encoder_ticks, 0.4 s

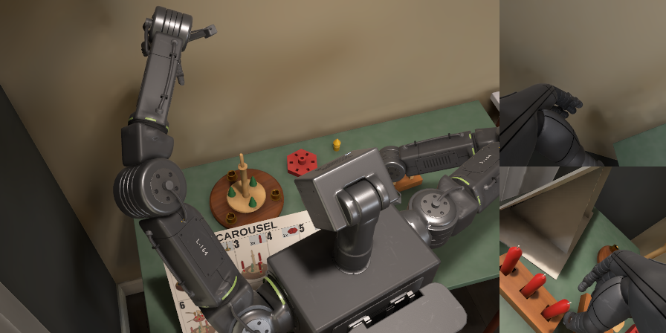R joints 91 84 -124 137 79 -33 -22, 313 -210 110, -1 -1 -100, 34 94 -1, 18, tips 13 18 104, 13 60 105, 5 37 62, -8 34 55, -18 33 50. L joints 145 16 -120 62 117 -77 38, 581 100 587, 0 0 -100, -100 0 0, 81, tips 13 10 103, 18 -89 104, 3 -90 105, -11 -90 102, -24 -88 86. Torso joints 724. Base. Camera -310 340 1439, 54 -24 -80, -48 -87 -6
3080,3005,642,3604,2942,1672,1802,18,13,18,104,13,60,105,5,37,62,-8,34,55,-18,33,50,3693,2230,678,2752,3385,1172,2481,81,13,10,103,18,-89,104,3,-90,105,-11,-90,102,-24,-88,86,724,0,0,2048

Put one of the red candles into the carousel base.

3018,2959,618,3558,2862,1748,1835,18,13,18,104,13,60,105,5,37,62,-8,34,55,-18,33,50,3693,2230,678,2752,3385,1172,2481,81,13,10,103,18,-89,104,3,-90,105,-11,-90,102,-24,-88,86,724,0,0,2048
